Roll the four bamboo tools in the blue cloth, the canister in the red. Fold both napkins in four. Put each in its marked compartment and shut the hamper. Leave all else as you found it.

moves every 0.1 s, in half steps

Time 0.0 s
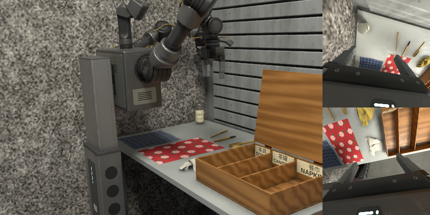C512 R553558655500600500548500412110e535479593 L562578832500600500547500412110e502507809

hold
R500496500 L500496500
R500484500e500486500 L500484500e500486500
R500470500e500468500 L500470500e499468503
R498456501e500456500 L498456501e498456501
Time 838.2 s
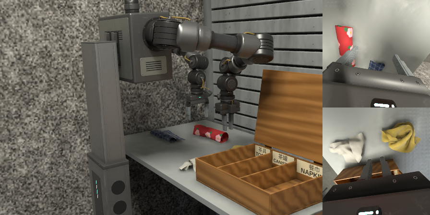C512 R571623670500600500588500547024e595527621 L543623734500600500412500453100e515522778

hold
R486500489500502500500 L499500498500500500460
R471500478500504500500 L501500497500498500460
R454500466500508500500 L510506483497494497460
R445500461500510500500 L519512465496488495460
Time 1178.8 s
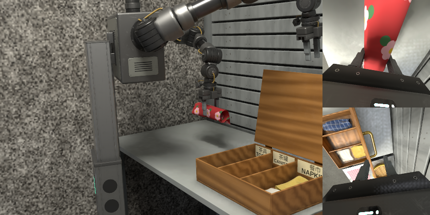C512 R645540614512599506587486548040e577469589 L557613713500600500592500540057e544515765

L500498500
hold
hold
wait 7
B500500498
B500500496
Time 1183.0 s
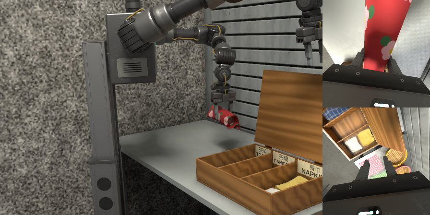C512 R630540571514599503596486525040e558469562 L569613687500600500599500517057e568515741

B500500487
B500500486
B500500485
B500500484
B500500483
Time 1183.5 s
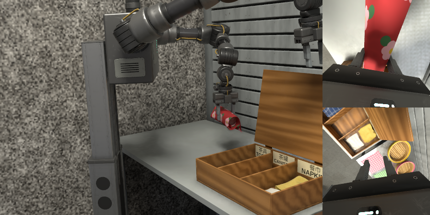C512 R625540560514599502597486519040e553469557 L571613680500600500599500511057e573515735

B500500483
B500500483
B500500483
B500500483
B500500484
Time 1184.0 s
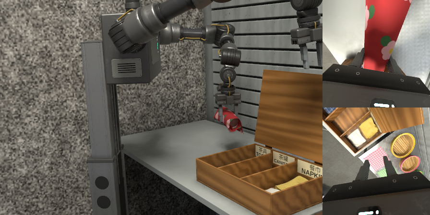C512 R620540551514599502598486514040e547469551 L572613674500600500600500505057e578515727

B500500485
B500500486
B500500487
B500500488
B500500490
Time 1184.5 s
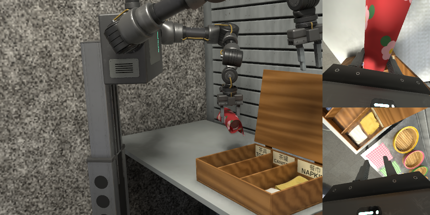C512 R614540542514599501599486508040e541469547 L573613667500600500600500499057e582515721

B500500492
B500500494
B500500496
hold
B500500499
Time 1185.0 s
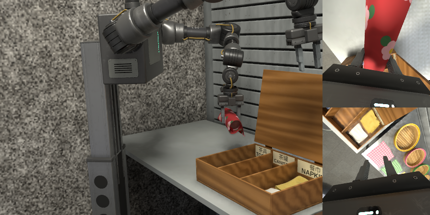C512 R612540539514599501599486507040e539469545 L573613666500600500600500498057e583515718

B500500498
B500500496
B500500493
B500500491
B500500489
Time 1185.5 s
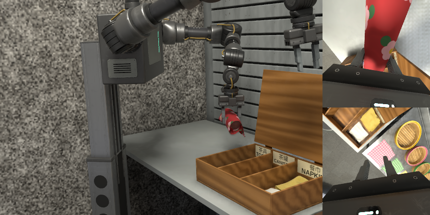C512 R609540536514599500599486504040e537469543 L574613663500600500600500495057e585515716

B500500488
B500500486
B500500485
B500500484
B500500484
